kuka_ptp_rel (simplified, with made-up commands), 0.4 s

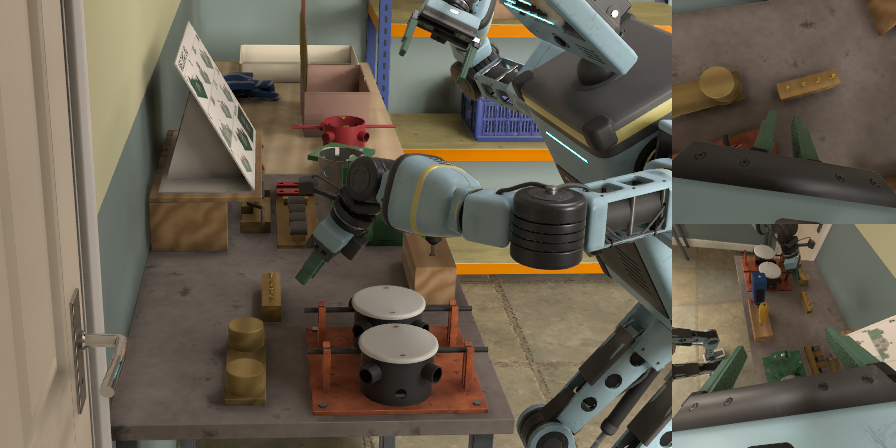R joints 65 80 23 134 -55 86 -24, 324 -281 1170, 45 61 -64, 89 -24 40, 110. L joints 122 30 -94 94 -105 58 31, 629 67 916, 43 -32 -84, -61 -79 -1, 21. Torso joints 365. Camera 950 1637 1630, -21 -91 -37, -98 22 2

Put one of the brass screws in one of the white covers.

L: PTP_REL {A1 -2.28, A2 -5.23, A3 -0.53, A4 -6.11, A5 -4.19, A6 -1.84, A7 4.39}
